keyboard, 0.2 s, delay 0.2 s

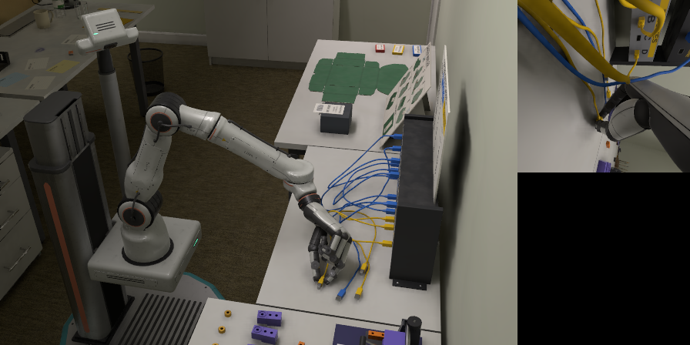R 137 1127 1190, -29 64 -71, 92 0 -38, 0, tips 22 54 176, 23 81 178, 9 63 97, -14 58 86, -30 57 77. Base. Camera 1144, -2 55 83, 100 3 0

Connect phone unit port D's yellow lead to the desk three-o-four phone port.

> r9 w1 thumb 0 -1 0 index 0 1 1 middle 0 0 -3 ring 0 0 -2 little 0 1 -1
